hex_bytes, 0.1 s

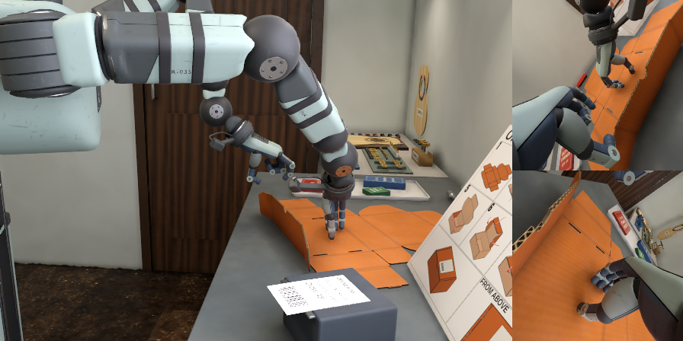R 162 375 974, 5 100 -2, 12 1 99, 34, tips 13 14 104, 18 60 104, 3 63 105, -10 65 102. L 39 293 1047, 17 98 8, -99 16 6, 32, tips 14 -9 91, 13 -69 92, 5 -37 63, -8 -34 56. Base. Camera 390, 0 25 97, 100 -1 0

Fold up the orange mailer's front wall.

8008008008008008007F77F480980A8008008008008008008008008007F38BD7DB79E7DB8249E67F87F3809800800800800800800800800800800800800
